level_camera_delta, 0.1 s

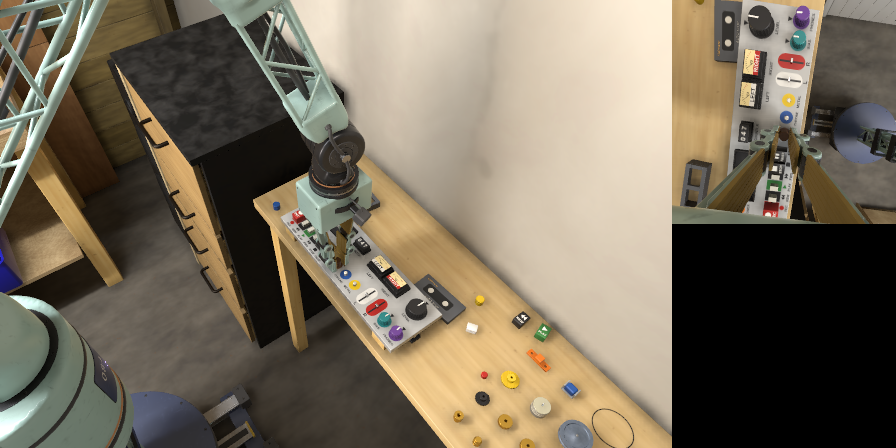R -18 887 627, 0 100 0, -82 0 -57, 19. Base. Camera 947, -2 78 63, 100 2 0

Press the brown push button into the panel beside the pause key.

R500501500500500500513 B500500500
